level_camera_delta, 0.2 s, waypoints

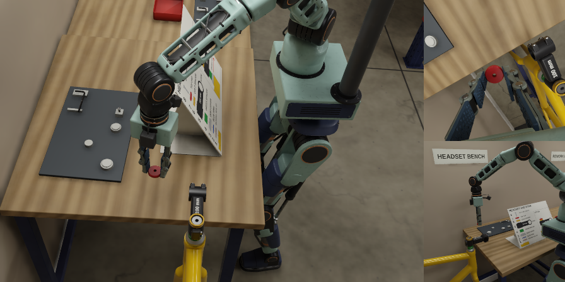R -65 958 745, 0 100 0, 96 0 -28, 34. Base. Camera 1167, 6 75 66, 100 -8 0

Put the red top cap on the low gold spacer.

R536491463500500500466
